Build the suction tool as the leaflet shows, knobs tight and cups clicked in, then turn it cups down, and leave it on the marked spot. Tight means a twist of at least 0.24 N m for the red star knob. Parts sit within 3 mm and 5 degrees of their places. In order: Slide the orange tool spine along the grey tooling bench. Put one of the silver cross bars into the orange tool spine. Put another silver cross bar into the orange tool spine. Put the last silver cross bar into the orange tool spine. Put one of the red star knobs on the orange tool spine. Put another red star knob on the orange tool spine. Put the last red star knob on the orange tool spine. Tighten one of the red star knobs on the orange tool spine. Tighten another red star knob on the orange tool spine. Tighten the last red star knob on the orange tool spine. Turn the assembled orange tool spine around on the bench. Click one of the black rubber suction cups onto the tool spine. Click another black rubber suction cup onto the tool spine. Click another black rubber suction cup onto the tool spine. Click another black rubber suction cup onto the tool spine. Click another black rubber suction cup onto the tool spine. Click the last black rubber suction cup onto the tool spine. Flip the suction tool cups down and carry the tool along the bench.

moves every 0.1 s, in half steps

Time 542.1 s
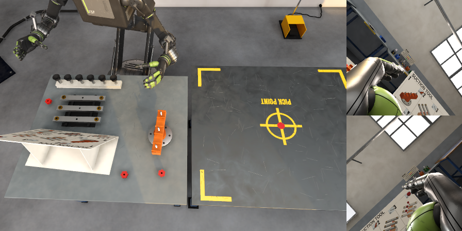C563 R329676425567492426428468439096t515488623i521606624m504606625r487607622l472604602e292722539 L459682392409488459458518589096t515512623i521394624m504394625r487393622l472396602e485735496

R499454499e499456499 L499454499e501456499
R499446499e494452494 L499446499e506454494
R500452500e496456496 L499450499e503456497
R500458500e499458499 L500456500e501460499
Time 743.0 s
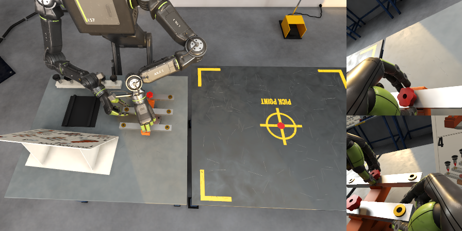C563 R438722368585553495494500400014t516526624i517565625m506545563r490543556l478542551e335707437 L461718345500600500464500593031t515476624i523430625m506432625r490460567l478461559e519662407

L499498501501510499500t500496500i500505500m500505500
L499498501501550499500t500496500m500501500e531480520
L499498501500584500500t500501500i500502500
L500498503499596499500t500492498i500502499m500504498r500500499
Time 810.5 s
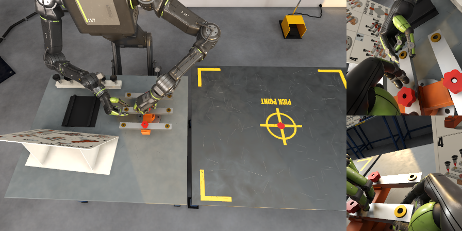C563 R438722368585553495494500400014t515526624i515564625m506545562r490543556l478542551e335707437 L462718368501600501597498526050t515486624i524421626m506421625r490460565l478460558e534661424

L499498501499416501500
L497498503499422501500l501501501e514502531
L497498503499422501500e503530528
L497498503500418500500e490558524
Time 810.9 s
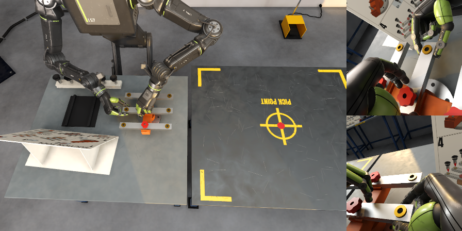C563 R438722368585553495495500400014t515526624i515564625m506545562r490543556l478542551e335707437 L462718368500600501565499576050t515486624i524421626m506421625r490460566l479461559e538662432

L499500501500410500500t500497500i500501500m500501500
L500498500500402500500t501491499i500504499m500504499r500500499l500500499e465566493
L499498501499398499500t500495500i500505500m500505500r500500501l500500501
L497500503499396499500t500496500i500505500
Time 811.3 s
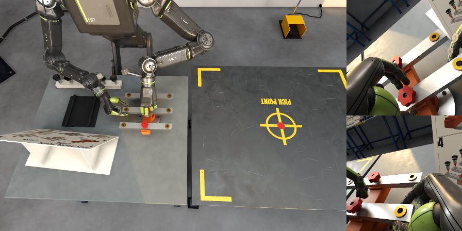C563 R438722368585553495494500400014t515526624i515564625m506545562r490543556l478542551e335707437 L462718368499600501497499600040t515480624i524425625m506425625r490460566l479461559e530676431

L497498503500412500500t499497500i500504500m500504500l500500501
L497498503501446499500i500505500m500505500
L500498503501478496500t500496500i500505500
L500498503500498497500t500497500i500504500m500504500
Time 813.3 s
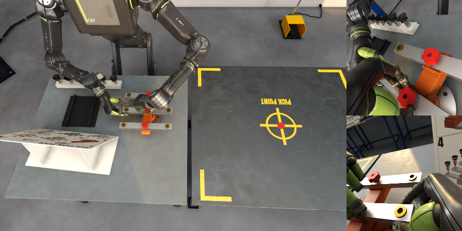C563 R438722368585553495494500400014t515526624i515564625m506545562r490543556l478542551e335707437 L462718367500600500578500438025t514474624i524434625m506434625r490459557l479459552e523664411

L497496506500604497500e433492437
L497496506500596497500r500498499
L497496506500558497500
L500496506
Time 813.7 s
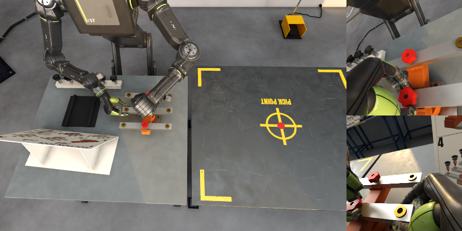C563 R438722368585553495495500400014t515526624i515564625m506545562r490543556l478542551e335707437 L462718367500600500534500406025t516475624i524434626m506435625r490458556l478458551e511663401

hold
hold
L499498501500500500500
hold
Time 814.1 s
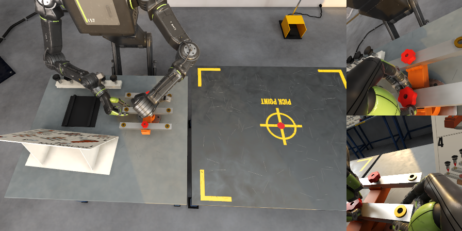C563 R438722368585553495494500400014t515526624i515564625m506545562r490543556l478542551e335707437 L462718367499600500534500406025t515475624i524434626m506435625r490458556l478458551e511663401

hold
hold
L499498501500500500500
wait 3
L499496504499502499500t501481495i499508498m500505498
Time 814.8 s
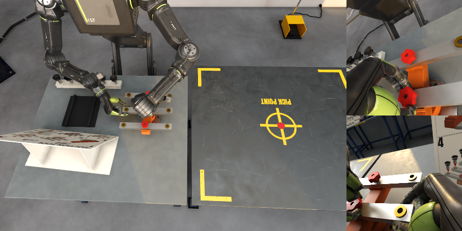C563 R438722368585553495494500400014t515526624i515564625m506545562r490543556l478542551e335707437 L462718367499600500534500406025t515474624i524434626m506435625r490458556l478458551e511663400

L500496506500506497500t500491498i500504499m500502499
L500496506500502497500t500501500i500499500m500499500
L500496506499488499500t500502500i500497500m500498500
L501498504500452500500t501504500i499495500m500495500
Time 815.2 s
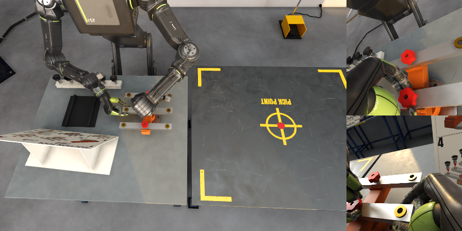C563 R438722368585553495495500400014t515526624i515564625m506545562r490543556l478542551e335707437 L462718367500600500535499406029t515477625i524433626m506434625r490458556l478458551e511663401

L500498503500416500500t501510500i500488500m500487500r500502502l500501502
L501498501500400500500t501510500r500502506l500501503
L500498500499396501500t500505500r500500505l501503504e567496563
L500498500499396501500i500498500r500500503l501501505
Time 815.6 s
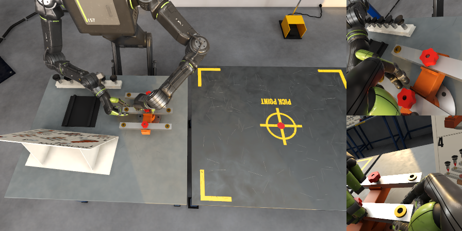C563 R438722368585553495494500400014t515526624i515564625m506545562r490543556l478542551e335707437 L462718368501600500587499450050t516487625i524421626m506421625r490459561l478460554e524664412

L500496500499396501500r500500502
L500496500499400501500r500500502l500500503
L500498500499404501500r500500502
L500498500499410501500r500500502l500500502
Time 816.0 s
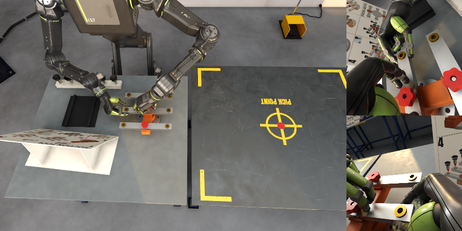C563 R438722368585553495495500400014t515526624i515564625m506545562r490543556l478542551e335707437 L462718368501600501597498523050t516486625i524421626m506421625r490459563l479461558e535661425

L499496501499418501500r500500502
L497498503499420501500e511512531
L497500503500418500500r500501501e499542527
L497498503500414500500t499497500i500504500m500503501r500501501e483568523
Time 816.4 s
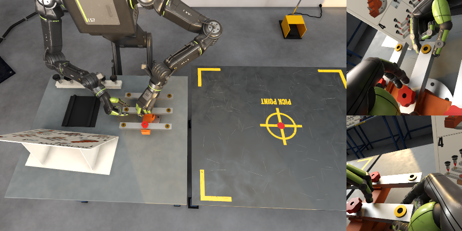C563 R438722368585553495495500400014t515526624i515564625m506545562r490543556l478542551e335707437 L462718368501600501566499575050t515486625i524421626m506421625r490459565l479461560e537664432

L499498501500408500500t500496499i500502499m500501500
L500498500500400500500t500498500i500503500m500502501e456572487
L500498500499396499500t500496500i500506500m500505500
L497500503499398499500t500496500i500505500
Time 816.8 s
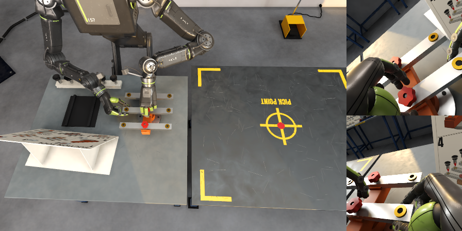C563 R438722368585553495494500400014t515526624i515564625m506545562r490543556l478542551e335707437 L462718367499600501499499600043t515482624i524425626m506424626r490460566l479461560e528679431

Rt504536485i506469486 L497498503500426500500i500506500m500506500
L499498504501460499500t500496500i500506500m500505500
Lt500496500m500505500
L499500501501504499500i500506500m500506500
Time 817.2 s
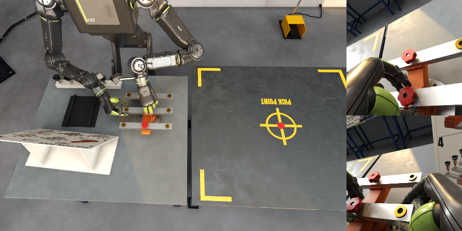C563 R438722368585553495494500400014t515526624i515564625m506545562r490543556l478542551e335707437 L462718367499600500463500593031t515477624i524431626m506431625r490460566l479461560e519687427

L499500501501542499500t500496500i500501500m500505500
L499498501501584499500t500496500m500500499
L499498504500604500500t500495499i499505499m500502499
L499498504500608500500t500489497i499510497m500507497r500500498l500500498e564422529
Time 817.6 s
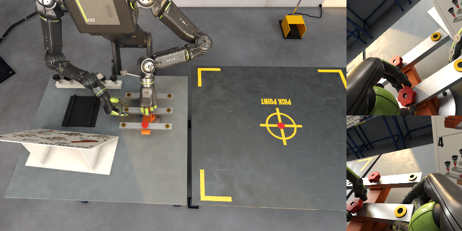C563 R438722368585553495494500400014t514526624i515564625m506545562r490543556l478542551e335707437 L462718368500600501514499599028t516475624i524432626m506432625r490460566l479461560e530677432

L499498501500600500500t500483495i498514496m500511496r500500497l501500497e545426511
L499498501499590501500t500483495m500511496
L499496504500584503500r500500497l501499497
L500496503500582503500r500500497
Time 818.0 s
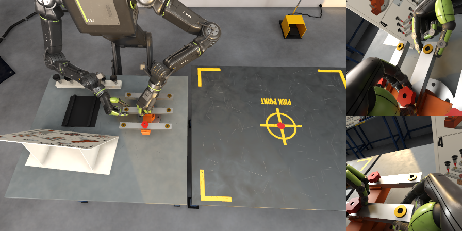C563 R438722368585553495494500400014t514526624i515564625m506545562r490543556l478542551e335707437 L462718367501600501574499567025t515474624i524434625m506434625r490460563l479460557e536666432

L500496503500584500500t502483495l500500498
L497496503499572501500t501490498i499507499m500506499r500500499
L497496503499542501500t500499500i500501500m500501500r500500501l500500501
L499496504500516500500t500502500i500498500m500498500r500500502
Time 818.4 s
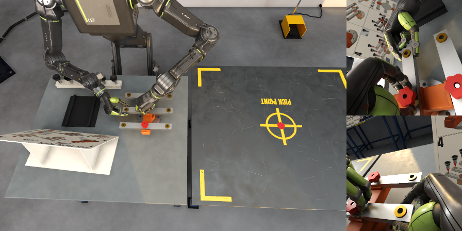C563 R438722368585553495494500400014t514526624i515564625m506545562r490543556l478542551e335707437 L462718367500600500597500525026t515474624i524433626m506433626r490460561l479460555e534666428

L499496504501500499500t500504500i500496500m500496500
L499498501500478500500t500509500i500490499m500490499r500500502l500500501
L499498501500444500500t500510500i500489499m500488499r500500502l500500502
L500498503500422500500t500507500i500492500m500492500e514506534
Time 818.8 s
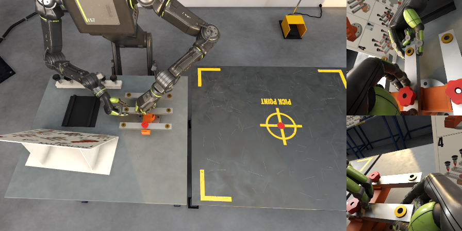C563 R438722368585553495494500400014t514526624i515564625m506545562r490543556l478542551e335707437 L462718367501600501591499542044t515482624i524424625m506424625r490460563l479460557e535665430

L499498504500414500500i500497500r500500502e499538535
L497498503500410500500l500500501e479572533
L497498500500402500500e462586521
L499500501500394500500l500501501
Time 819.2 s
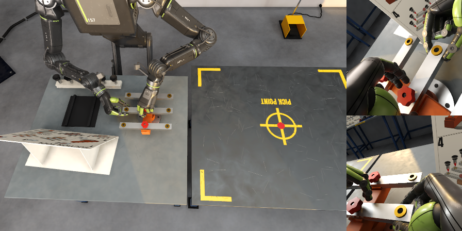C563 R438722368585553495494500400014t514526624i515564625m506545562r490543556l478542551e335707437 L462718368500600501544499590050t515486624i524421625m506420625r490460565l479460558e532678436

L499498501500390500500t500496500i500501500m500501500
L499498501499390499500t501490499i499505500m500504499r500499499l500501500
L497498503500414497500t500496500i499502500m500502500r500499501l501500500
L496498504501458499500t500490499i499506500m500506499r500499499l501500499
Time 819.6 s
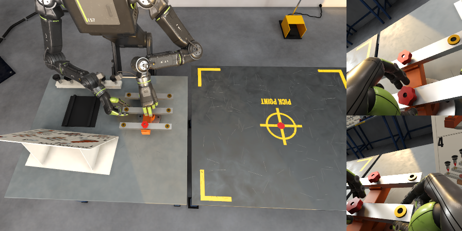C563 R438722368585553495494500400014t514526624i515564625m506545562r490543556l478542551e335707437 L462718367499600500470500595040t516479624i523424625m506423625r490460565l479461559e517693432

Lt499503500i501500500m500501500r500500501l500500501
Li501500500
L499498501501500499500t500506501l500500501
Li500499500
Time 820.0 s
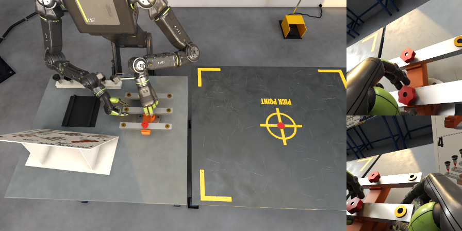C563 R438722368585553495494500400014t514526624i515564625m506545562r490543556l478542551e335707437 L462718368499600500466499594042t515481624i524425625m506425625r491460566l479461560e515694431

hold
L497496500t500496500i499502500m500501500
L496494499t501485497i499508499m500506499r499500498l500500498
L496494499t500495500i500505500m500504501r499500500l500501500
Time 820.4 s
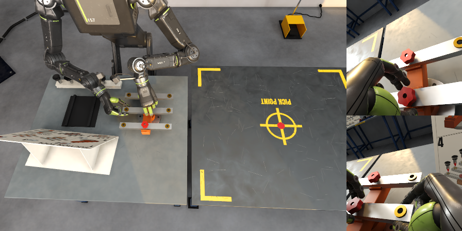C563 R438722368585553495494500400014t514526624i515564625m506545562r490543556l478542551e335707437 L462718367499600501466499594036t515477624i523427625m506426625r490460566l479461559e514694430

Lt500497500i500504500m501504500l500500501
L499496501t500504501i500503501m501504501r500500501l500500501
Li500504500m500505500
Li500505500m500505500
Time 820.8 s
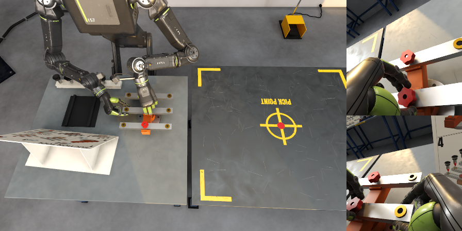C563 R438722368585553495494500400014t514526624i515564625m506545562r490543556l478542551e335707437 L462717367499600501466499594031t515477624i524432626m506431626r490460566l478461560e514694430

Lt500498500i500502500m500501500
Lt501486497i499506498m500506497r500500499l501500499
Lt502474492i499512496m499512495r500500497l501500497
Lt504465486i498518493m499517492
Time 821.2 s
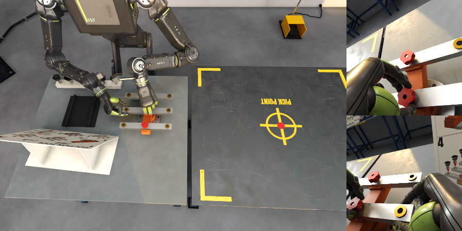C563 R438722368585553495494500400014t514526624i515564625m506545562r490543556l478542551e335707437 L462717367499600501466499594025t515473624i524434625m506433625r490460564l479461558e514694430

Lt503467487r500500497l501500497
Lt503467487i497519494m499518493r500500497l501500497
hold
L499496501499516499500m500517493r500500497l500500498
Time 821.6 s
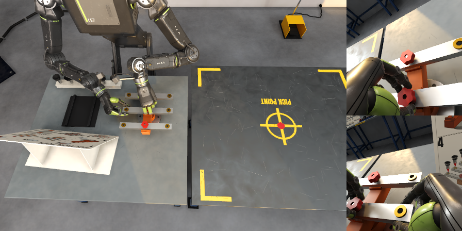C563 R438722368585553495494500400014t514526624i515564625m506545562r490543556l478542551e335707437 L462717367499600501467499594024t515473624i524435625m505434625r490460561l479461555e514694430

L499496501499546499500r500499497l500500498
L499496501500566500500
L499496501500572500500r500499498l500499498
L499496501499572501500
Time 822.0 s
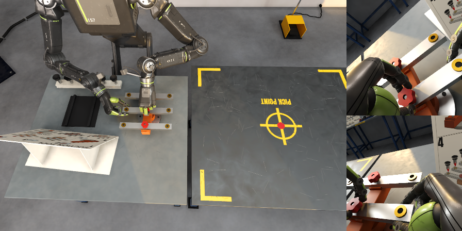C563 R438722368585553495494500400014t514526624i515564625m506545562r490543556l478542551e335707437 L462717367501600501515499599024t515473624i524435625m506434625r490459558l479460552e524686434

L499496501499572501500
L499496499499572501500t504466486r500499499l500499499
L499496499500572500500
L499496499500572500500
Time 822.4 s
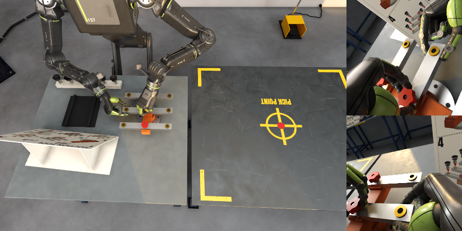C563 R438722368584553495494500400014t514526624i515564625m506545562r490543556l478542551e335707437 L462718367501600501564499577024t516473624i524435625m506434625r490458557l478459551e532676436

L497496500499572501500r499499499l500499499
L497496500499556501500
L497494500499526501500
hold
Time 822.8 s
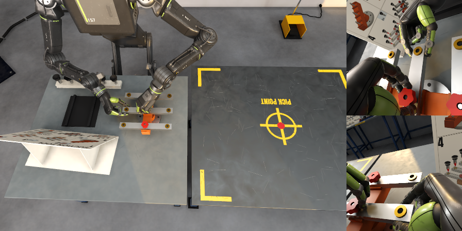C563 R438722368585553495494500400014t514526624i515564625m506545562r490543556l478542551e335707437 L462718367500600500585500553024t516474624i524435625m506434625r490458556l478458551e533673433

hold
L497496500500526500500
L497496500500546500500
L497496500500534500500
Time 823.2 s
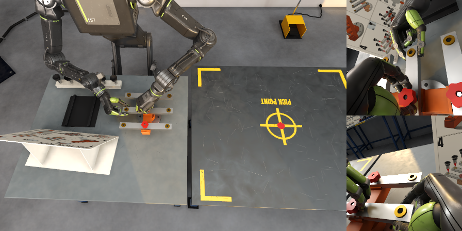C563 R438722368585553495494500400014t514526624i515564625m506545562r490543556l478542551e335707437 L462718367500600501594500535024t516474624i524435625m506435625r490458556l478458551e532673431

hold
L497496500500502500500t502465486m499515494r500499500
hold
L497496500500504500500
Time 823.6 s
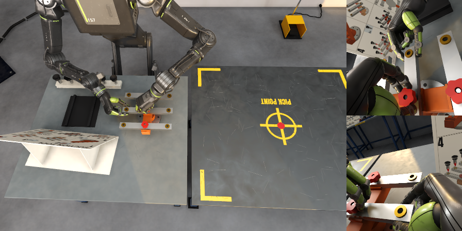C563 R438722368585553495494500400014t514526624i515564625m506545562r490543556l478542551e335707437 L462718367500600501595500532024t516474624i524435625m505435625r490457556l478458550e532673430

L497496500500524500500
Rt506536485 L496496499500548500500
L494496500499560499500
L494496500499562499500
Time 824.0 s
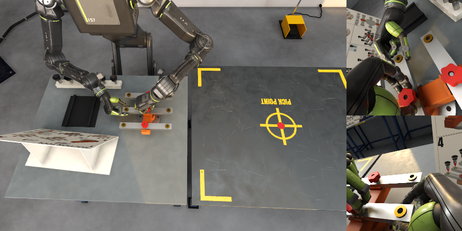C563 R438722368584553495494500400014t515526624i515564625m506545562r490543556l478542551e335707437 L462718367501600500600499497024t517474624i524435625m505435625r490457556l478458550e528674425

L496496501500562500500
L496496501500558500500t500465485m500514494
L496496501500536500500
hold
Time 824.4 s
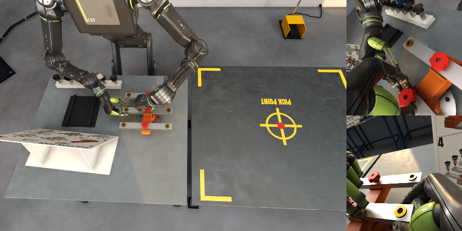C563 R438722368585553495494500400014t515526624i515564625m506545562r490543556l478542551e335707437 L462718367500600500594500465023t517473624i524435625m505435625r490457556l478458550e522675418

hold
L494496500501526499500
L493496501501548499500t499466486i497518493
L493496501500536500500
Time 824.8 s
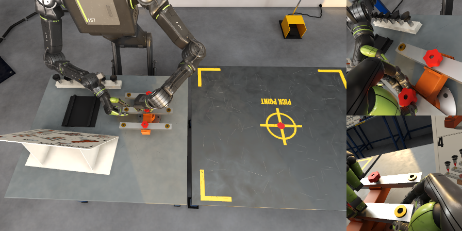C563 R438722368585553495494500400014t515526624i515564625m506545562r490543556l478542551e335707437 L462718367500600500584500446023t518474624i524435625m505435625r490457556l478458550e519675414

hold
hold
L494496503499530499500t497466485
L494496503499560499500
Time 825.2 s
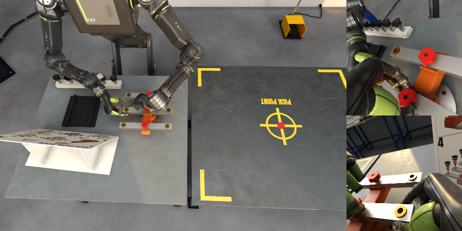C563 R438722368584553495494500400014t515526624i515564625m506545562r490543556l478542551e335707437 L462718367500600499574499433023t518474624i524435625m505435625r490457556l478458550e517674411

L493496501501572499500e463470449
L493496501501574499500e470450448
L493496501499574499500e471448452
L494496503499568499500t493466486m501512495e473450459
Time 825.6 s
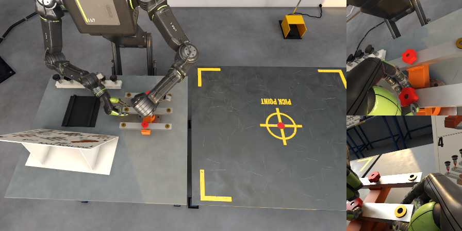C563 R438722368585553495494500400014t515526624i515564625m506545562r490543556l478542551e335707437 L462718367500600499530499405023t522473624i523434625m505437624r490457556l478458550e510666401

L494494503500544500500
Lt489466486i498520493
hold
Lt486466485m500511495
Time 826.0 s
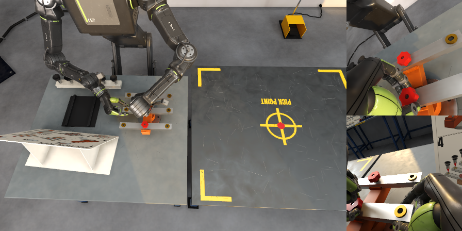C563 R438722368585553495494500400014t515526624i515564625m506545562r490543556l478542551e335707437 L462718367499600500519500402023t523473624i523434625m506437625r490457556l478458550e508663399

L499498501500500500500
hold
Lt485466485
hold
L499498501500500500500
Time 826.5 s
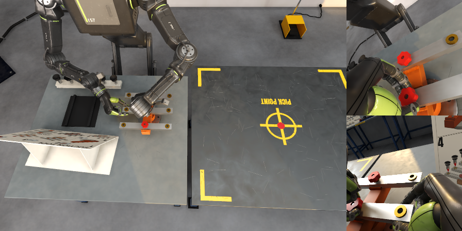C563 R438722368585553495494500400014t515526624i515564625m506545562r490543556l478542551e335707437 L462718367499600500520500402023t522473624i523434625m506436625r490457556l478458550e509663399

hold
hold
hold
hold
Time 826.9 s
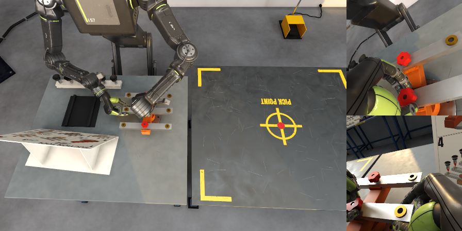C563 R438722368584553495494500400014t515526624i515564625m506545562r490543556l478542551e335707437 L463718367499600500522500402023t519472624i524435625m506434625r490457556l478458550e509663399

Lt488467486i497518494m501515494
Lt494472490i497515495m501513495
L490496501499504499500t495488496i499506498m500506498
L490496501t500501500i500499500m499500500e494490492
